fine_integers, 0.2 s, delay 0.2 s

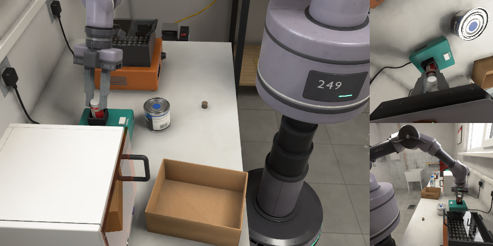R 216 -613 121, 41 -10 -91, 24 97 0, 27. Camera 914 -352 725, -72 -3 -69, -5 100 0
21557,-61306,12136,3279,26893,-772,2687

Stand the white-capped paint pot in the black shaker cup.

21551,-61295,10775,3280,26893,-807,0
